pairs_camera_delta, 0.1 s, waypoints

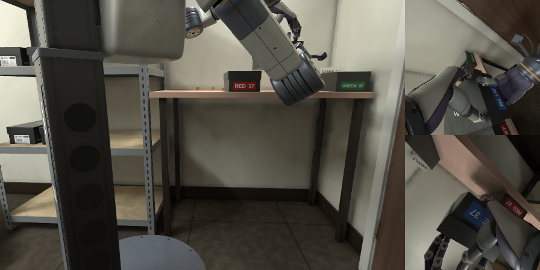R 352 -368 1005, 2 -80 60, 3 60 80, 96, tips 15 -36 107, 21 130 107, 4 131 108, -13 131 104, -31 126 82. L 341 -409 973, 1 84 54, -100 3 -2, 96, tips 15 12 122, 21 -98 126, 4 -106 125, -13 -107 122, -28 -104 102. Base. Camera 854, 0 -98 -21

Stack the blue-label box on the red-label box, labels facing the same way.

R: position x=-65 y=-7 z=+5 rotation rx=+0.3 ry=-0.3 rz=+0.1 thumb thumb_x=-1 thumb_y=+1 thumb_z=+0 index index_x=-1 index_y=-10 index_z=+6 middle middle_x=-1 middle_y=-11 middle_z=+4 ring ring_x=+0 ring_y=+0 ring_z=+0 little little_x=-1 little_y=+2 little_z=-4 | L: position x=-65 y=+8 z=+9 rotation rx=-0.7 ry=+0.2 rz=+0.4 grip=-12 thumb thumb_x=+5 thumb_y=-3 thumb_z=+1 index index_x=+1 index_y=+5 index_z=+1 | base forward=+0 left=+0 turn_left=+0.0
